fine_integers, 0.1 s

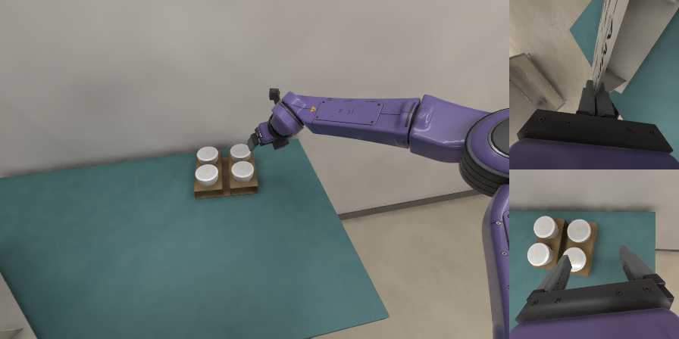R 666 -24 188, 52 24 -82, 43 -90 0, 88. L 242 661 246, -55 1 -84, 71 -52 -47, 7. Base. Camera 130 1 640, 68 1 -73, 2 -100 0
66565,-2392,18819,-28084,-6283,-8856,8839,24211,66142,24642,-24088,-13491,7037,722,0,0,0

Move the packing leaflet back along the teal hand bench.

66562,-2394,18827,-28085,-6287,-8851,8839,24236,66152,25310,-24098,-13481,7039,26,7,0,-2
